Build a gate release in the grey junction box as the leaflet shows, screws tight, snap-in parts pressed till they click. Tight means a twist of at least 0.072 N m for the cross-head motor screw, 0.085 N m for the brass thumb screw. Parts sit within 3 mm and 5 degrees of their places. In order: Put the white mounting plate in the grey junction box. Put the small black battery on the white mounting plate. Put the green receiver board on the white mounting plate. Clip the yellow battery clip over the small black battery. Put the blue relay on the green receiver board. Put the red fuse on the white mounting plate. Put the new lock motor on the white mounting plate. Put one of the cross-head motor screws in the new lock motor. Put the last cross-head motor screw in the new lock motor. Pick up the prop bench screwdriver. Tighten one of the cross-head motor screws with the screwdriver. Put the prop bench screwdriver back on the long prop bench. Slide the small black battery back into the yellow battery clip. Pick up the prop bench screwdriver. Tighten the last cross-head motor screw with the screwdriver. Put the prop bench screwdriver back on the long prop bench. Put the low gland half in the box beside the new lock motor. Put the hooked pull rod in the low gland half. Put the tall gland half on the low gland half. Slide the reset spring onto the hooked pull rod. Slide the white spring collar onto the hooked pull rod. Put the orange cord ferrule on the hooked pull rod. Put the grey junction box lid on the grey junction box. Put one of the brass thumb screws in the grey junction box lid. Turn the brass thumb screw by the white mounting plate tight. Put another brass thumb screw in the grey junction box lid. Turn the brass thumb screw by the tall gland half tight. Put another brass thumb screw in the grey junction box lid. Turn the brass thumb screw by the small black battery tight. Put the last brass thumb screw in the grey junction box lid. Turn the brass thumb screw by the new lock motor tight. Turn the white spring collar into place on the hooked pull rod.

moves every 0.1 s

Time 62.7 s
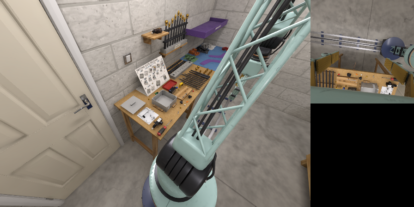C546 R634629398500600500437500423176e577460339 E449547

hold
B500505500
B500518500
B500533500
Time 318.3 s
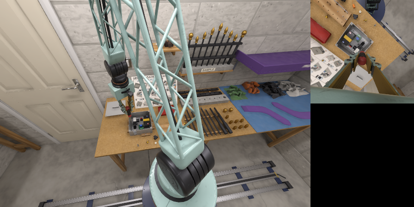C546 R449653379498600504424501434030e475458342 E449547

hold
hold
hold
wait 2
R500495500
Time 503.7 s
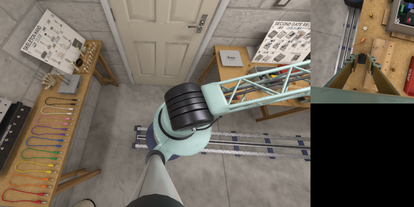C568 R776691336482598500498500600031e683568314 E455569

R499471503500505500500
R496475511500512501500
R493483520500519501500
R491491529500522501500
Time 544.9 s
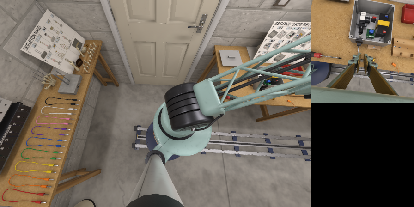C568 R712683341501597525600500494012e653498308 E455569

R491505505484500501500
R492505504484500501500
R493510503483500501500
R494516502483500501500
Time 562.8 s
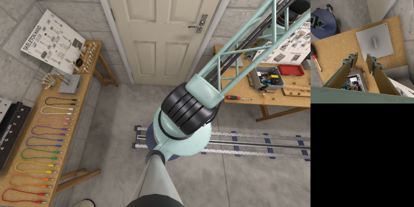C568 R676671420493600496542507591038e623499371 E455569

R483522542504479497500
R485526537504478496500
R489528529504479496500
R493526518504485497500
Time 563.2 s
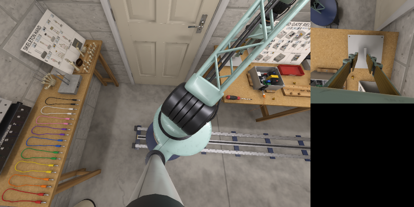C568 R670680435498600497515503599038e619507383 E455569

R497519507503492498500
R500509501
hold
R501500499501500500500
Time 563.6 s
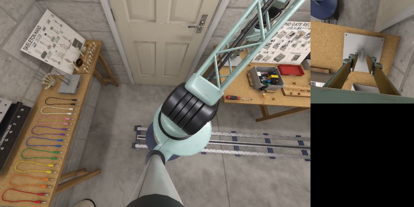C568 R668687439500600499503501600038e619509385 E455569

hold
R500501500500500500491
R500504500
R500508500
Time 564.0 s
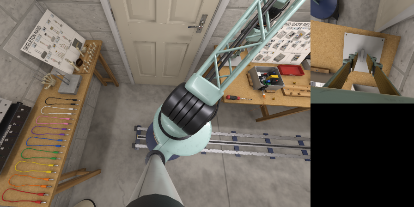C568 R668687439500600500503500600037e619510385 E455569

R500511499
R499511499
R499511499
R500509500
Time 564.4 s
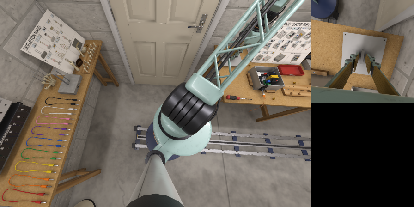C568 R668692438500600499503501600029e620513386 E455569

hold
R500501500
hold
hold
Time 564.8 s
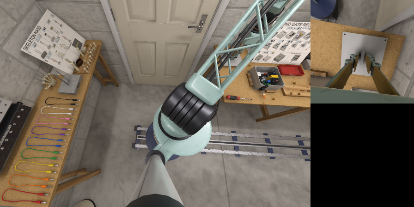C568 R668693438500600500503500600029e621514387 E455569

R500500500500500500471
hold
hold
hold
hold
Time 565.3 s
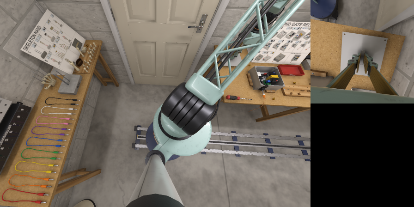C568 R668693438500600500503500600013e621514387 E455569

hold
hold
hold
R500491500
R501480499
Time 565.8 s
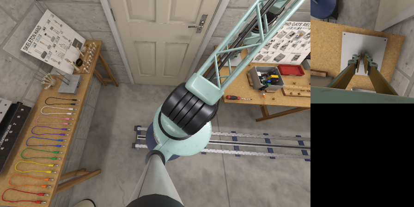C568 R668692438500600500503500600013e620513386 E455569

R504469494
R509465488
R516463478
R522464469
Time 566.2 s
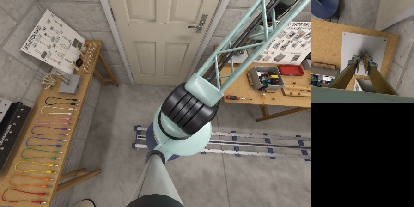C568 R672677433501600500503500600013e619502378 E455569

R526471462500501501500
R529477459
R530483457
R531486457
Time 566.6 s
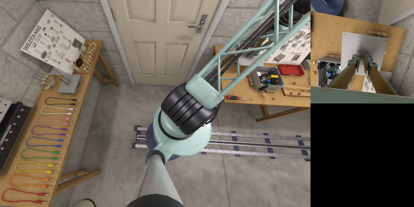C568 R684666415500600502504498600013e624494364 E455569

R532490456
R534493456
R535496457
R535500458498501499500
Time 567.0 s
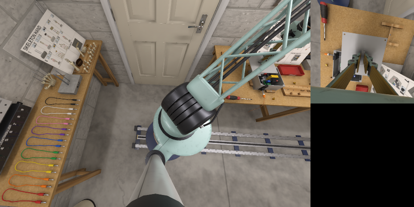C568 R699663396499600501504499600013e632492351 E455569

R537505459
R539509463
R537518476499501499500
R533526489
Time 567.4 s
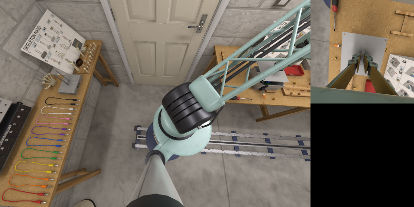C568 R715667381498600501505499600013e642499343 E455569

R521526499
R508520503
R501510503
hold
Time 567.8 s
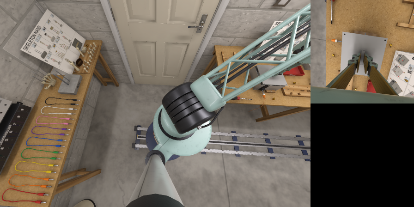C568 R721676381500600500505500600013e647507344 E455569

R499500501
hold
hold
hold
R499503500
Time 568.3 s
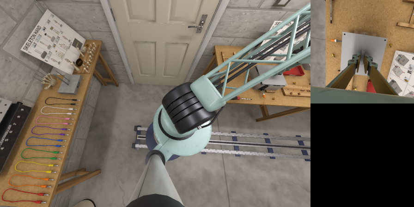C568 R721676381500600500505500600013e647506344 E455569

R499506500
R500507500
R500505500
R500503500
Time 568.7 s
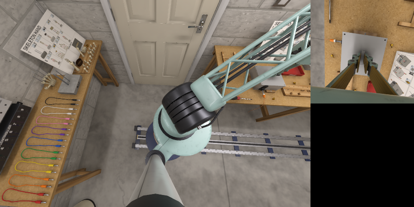C568 R721679381500600500505500600013e648508345 E455569

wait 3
R500502500
hold
hold
R500501500
R500500500500500500513
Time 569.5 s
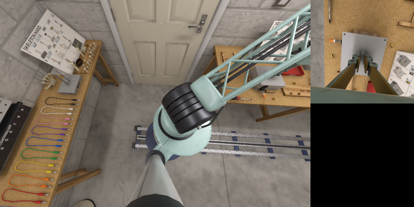C568 R721679381500600500505500600013e648508345 E455569

hold
hold
hold
R501499501
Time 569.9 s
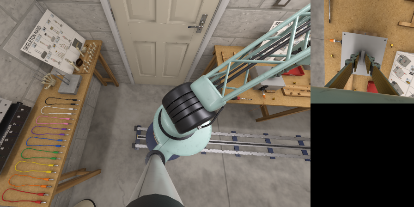C568 R721679381500600500506500600026e648508345 E455569

R501491500
R500482500
R499473502500499500500
R497468506500498500512
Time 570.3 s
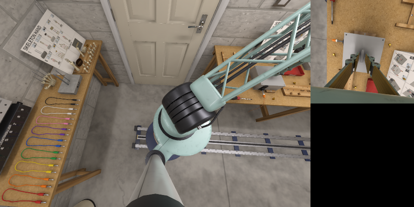C568 R721672381501600500505500600026e646504344 E455569

R493462514500495501500
R489460524500493501500
R485468536499492501500
R480482543499492500500
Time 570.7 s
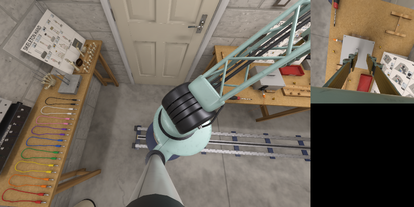C568 R716656391500600500496500600038e637495347 E455569

R479501547500492500500
R479517546500492501500
R483532540500492501500
R486541533501493500500
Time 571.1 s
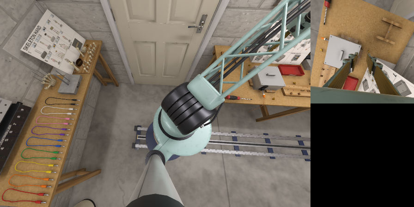C568 R707661410500600499484501599038e634501359 E455569

R490547523502494500500
R492550517502495500500
R495548510502496500500
R498541505
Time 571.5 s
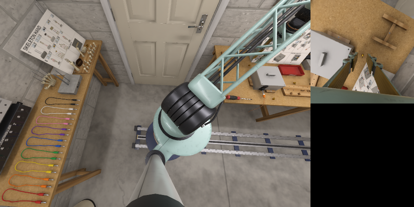C568 R704682418499600499476501597038e638514369 E455569

R500531502502499499500
R500522500
R500511500
hold
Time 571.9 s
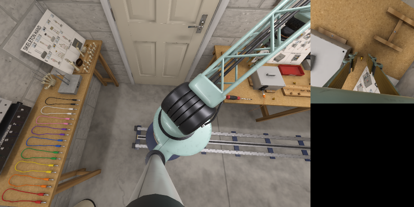C568 R703692419500600500475500597038e640520371 E455569

R500500500500500500500
hold
hold
R500506499500500500491
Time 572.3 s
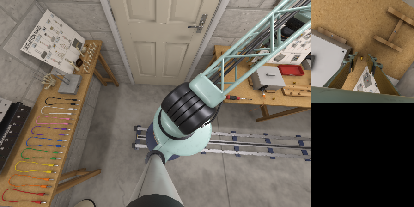C568 R703692419500600500475500597038e640520371 E455569

R499511499500501500500
R499514500
R499511501
R500506500
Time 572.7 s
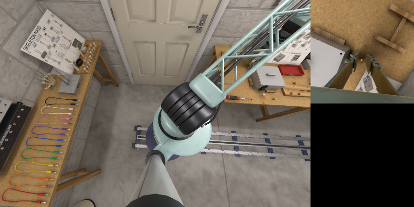C568 R703697419500600500476500597029e642524372 E455569

hold
R500500500500501500500
hold
hold
